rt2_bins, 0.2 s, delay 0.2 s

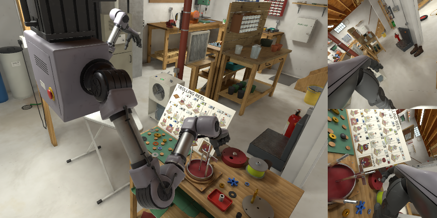R 458 -424 167, 22 -40 -89, 86 51 -1, 36, tips 15 11 115, 24 82 117, 5 43 74, -11 40 66, -27 38 59. L 593 425 416, 0 0 -100, -100 0 0, 96, tips 15 12 123, 26 -105 124, 5 -106 125, -16 -106 122, -40 -102 103. Base. Camera -273 -761 805, 62 60 -51, 73 -68 7

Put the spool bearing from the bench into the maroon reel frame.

0 144 103 106 148 137 119 213 128 131 128 128 123 128 128 128 128 128 128 128 128 128 128 128 128 128 128 128 128 0 128 128 128 128 128 128 128 128 128 128 128 128 128 128 128 128 128 128
